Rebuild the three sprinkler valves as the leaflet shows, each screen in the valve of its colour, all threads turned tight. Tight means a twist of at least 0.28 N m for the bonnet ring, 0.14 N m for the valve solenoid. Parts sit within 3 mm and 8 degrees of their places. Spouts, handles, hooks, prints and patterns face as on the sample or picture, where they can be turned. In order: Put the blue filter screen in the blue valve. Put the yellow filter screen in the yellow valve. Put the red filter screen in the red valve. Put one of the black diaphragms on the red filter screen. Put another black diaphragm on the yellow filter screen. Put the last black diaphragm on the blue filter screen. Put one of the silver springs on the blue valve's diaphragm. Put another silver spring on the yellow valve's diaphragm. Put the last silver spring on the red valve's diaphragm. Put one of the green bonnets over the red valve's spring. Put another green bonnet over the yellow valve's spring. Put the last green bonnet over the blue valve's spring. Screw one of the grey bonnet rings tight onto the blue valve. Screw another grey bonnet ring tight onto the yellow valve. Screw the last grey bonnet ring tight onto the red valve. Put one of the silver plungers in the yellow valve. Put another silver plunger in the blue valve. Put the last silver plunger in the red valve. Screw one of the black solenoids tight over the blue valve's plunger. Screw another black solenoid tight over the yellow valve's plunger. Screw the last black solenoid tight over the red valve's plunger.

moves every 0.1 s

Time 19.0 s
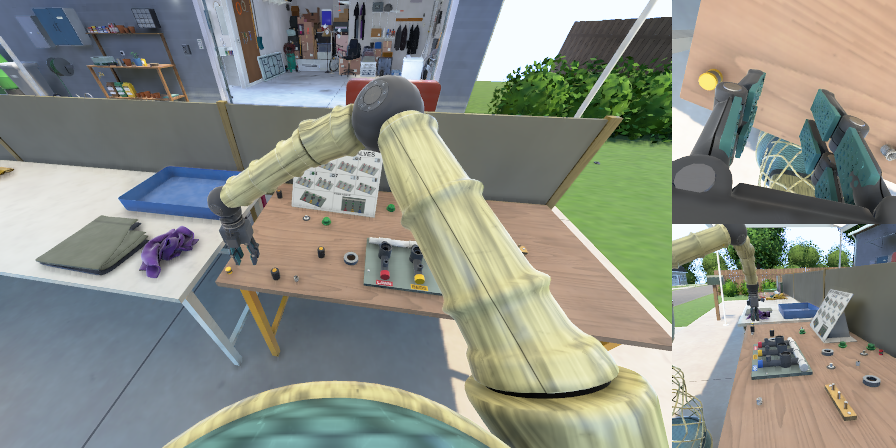C541 R422648378501600500600499502044e521528350 E500541

R452506495e461519495
R461508495e468517495
R471508497e476514496
R484508498
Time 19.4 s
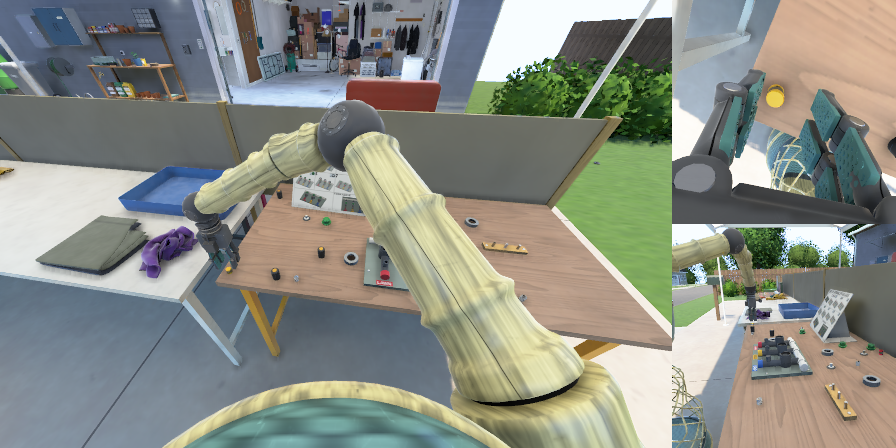C541 R405651376501600500600499502044e506536348 E500541

R493506500
R499503501
R500501500
hold
hold
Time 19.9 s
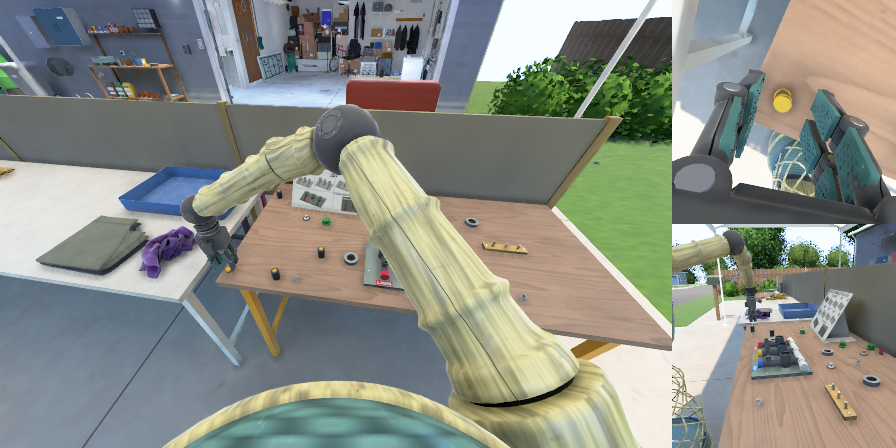C541 R402653376500600500600500502044e504537348 E500541

R501503498
R501507496
R500509496e501508503
R499509498500500500486e503510504
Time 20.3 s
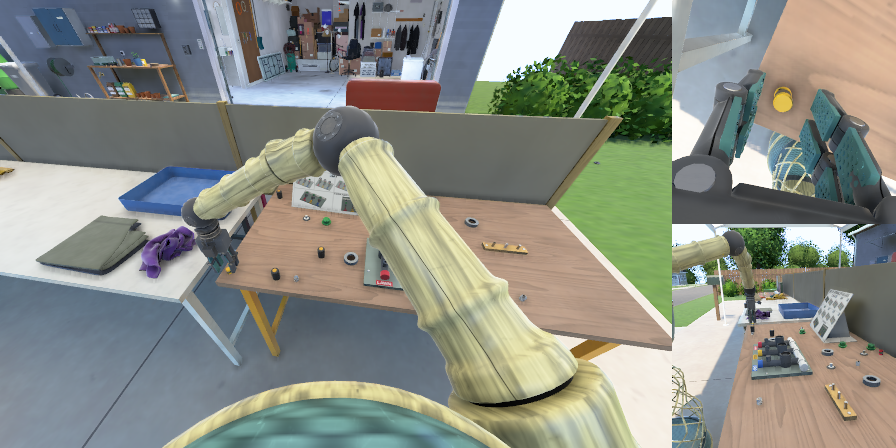C541 R403655375500600500600500502044e504539348 E500541

R500508500e502508503
R500505500e501505502
Re500502501
hold
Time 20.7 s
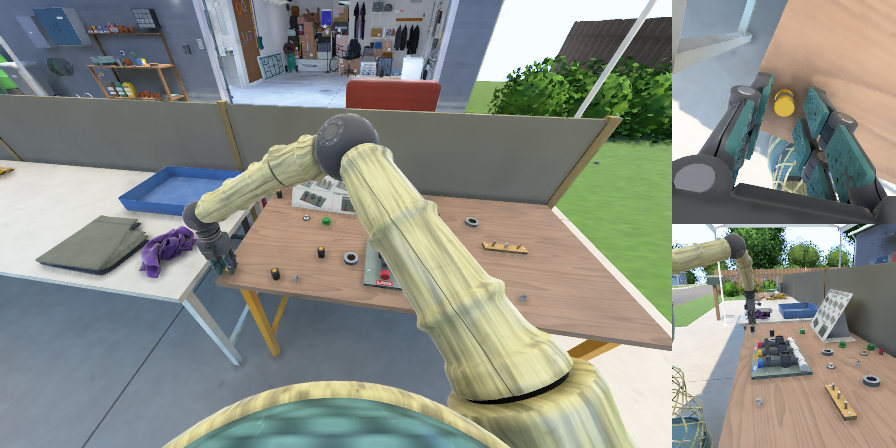C541 R403658375500600500600500502030e505541349 E500541

hold
hold
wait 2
R500500500500500500481
hold
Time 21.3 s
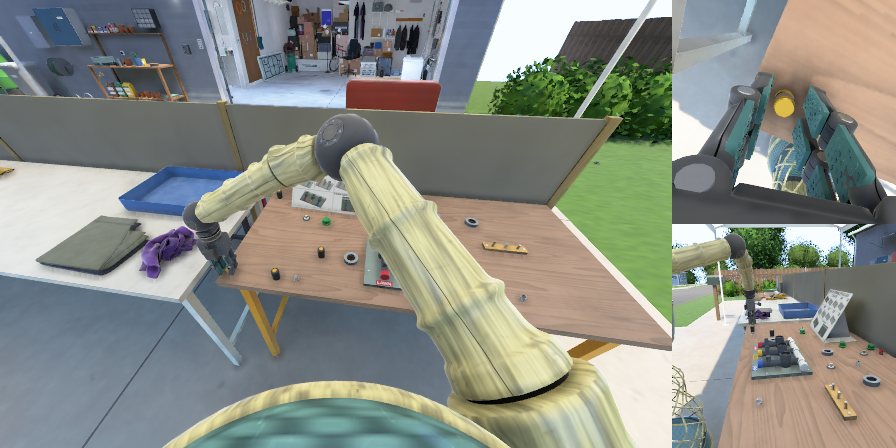C541 R403658375500600500600500502025e504541349 E500541

hold
hold
R501496500
R502487500
